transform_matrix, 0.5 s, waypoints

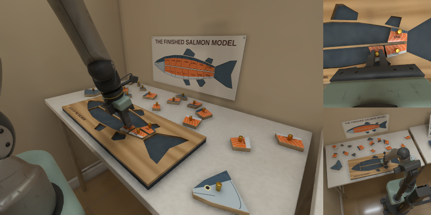R 387 161 872, 28 0 -96, 0 -100 0, 11. Base. Camera 108 -300 1172, 64 64 -42, 70 -71 -2
matrix: 0.960 -0.002 0.282 0.387 -0.003 -1.000 0.003 0.161 0.282 -0.004 -0.959 0.872; gripper: 0.011
base: 0.000 0.000 0.000

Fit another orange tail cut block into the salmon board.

matrix: 0.960 -0.002 0.282 0.387 -0.003 -1.000 0.004 0.157 0.282 -0.004 -0.960 0.869; gripper: 0.000
